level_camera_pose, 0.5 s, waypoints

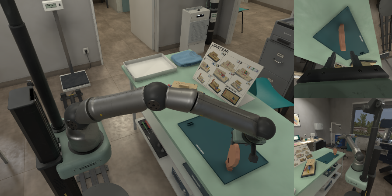R 378 719 578, 5 88 46, -99 0 11, 47. Base. Camera 920, -1 63 78, 100 2 0
R594680395505588546401500511047 B500500500

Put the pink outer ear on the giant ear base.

R594694394505587550401500510047
